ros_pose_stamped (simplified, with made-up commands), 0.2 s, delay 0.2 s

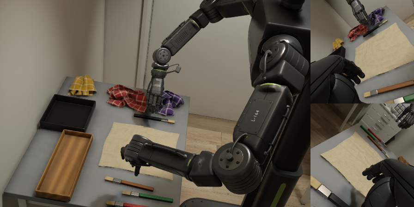R 405 -167 87, 0 0 -100, 0 100 0, 81, tips 13 -10 103, 18 89 104, 3 90 105, -11 90 102, -24 88 86. L 423 260 164, -1 0 -100, -32 95 0, 47, tips 13 -11 104, 17 -73 106, 4 -69 105, -10 -69 102, -23 -70 92. Base. Camera 336 1093 1111, 5 -78 -63, -98 -15 11
right_pose: {position: {x: 0.4053, y: -0.1673, z: 0.0870}, orientation: {x: 0.002, y: -1.000, z: -0.001, w: 0.000}}
right_gripper: {position: 0.0806}
right_thumb: {thumb_x: 0.0126, thumb_y: -0.0104, thumb_z: 0.1033}
right_index: {index_x: 0.0177, index_y: 0.0890, index_z: 0.1043}
right_middle: {middle_x: 0.0033, middle_y: 0.0897, middle_z: 0.1053}
right_ring: {ring_x: -0.0105, ring_y: 0.0900, ring_z: 0.1022}
right_little: {little_x: -0.0237, little_y: 0.0879, little_z: 0.0857}
left_pose: {position: {x: 0.4231, y: 0.2597, z: 0.1640}, orientation: {x: 0.160, y: -0.987, z: 0.000, w: 0.004}}
left_gripper: {position: 0.0474}
left_thumb: {thumb_x: 0.0128, thumb_y: -0.0111, thumb_z: 0.1045}
left_index: {index_x: 0.0172, index_y: -0.0732, index_z: 0.1055}
left_middle: {middle_x: 0.0036, middle_y: -0.0691, middle_z: 0.1052}
left_ring: {ring_x: -0.0103, ring_y: -0.0694, ring_z: 0.1021}
left_little: {little_x: -0.0231, little_y: -0.0703, little_z: 0.0919}
base: {forward: 0.0000, left: 0.0000, turn_left: 0.000}

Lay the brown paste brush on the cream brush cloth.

right_pose: {position: {x: 0.4052, y: -0.1674, z: 0.0869}, orientation: {x: 0.002, y: -1.000, z: -0.001, w: 0.000}}
right_thumb: {thumb_x: 0.0125, thumb_y: -0.0103, thumb_z: 0.1033}
right_index: {index_x: 0.0178, index_y: 0.0890, index_z: 0.1043}
right_ring: {ring_x: -0.0106, ring_y: 0.0899, ring_z: 0.1022}
right_little: {little_x: -0.0237, little_y: 0.0878, little_z: 0.0858}
left_pose: {position: {x: 0.4391, y: 0.2132, z: 0.1004}, orientation: {x: 0.002, y: -1.000, z: 0.000, w: 0.003}}
left_gripper: {position: 0.0381}
left_thumb: {thumb_x: 0.0120, thumb_y: -0.0147, thumb_z: 0.1043}
left_index: {index_x: 0.0172, index_y: -0.0663, index_z: 0.1050}
left_middle: {middle_x: 0.0036, middle_y: -0.0638, middle_z: 0.1052}
left_ring: {ring_x: -0.0103, ring_y: -0.0650, ring_z: 0.1021}
left_little: {little_x: -0.0232, little_y: -0.0666, little_z: 0.0920}
